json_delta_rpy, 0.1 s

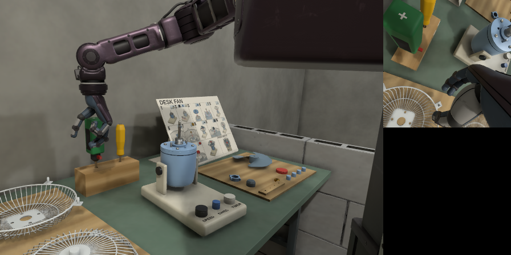R 499 -313 196, 43 38 -82, -61 -55 -58, 36, tips 13 15 104, 20 64 105, 5 64 105, -8 34 55, -18 33 50. Base. Camera 112 260 363, 19 -96 -20, -98 -20 4

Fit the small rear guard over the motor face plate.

{"arm": {"position": {"x": -0.4, "y": 0.2, "z": -12.1}}}
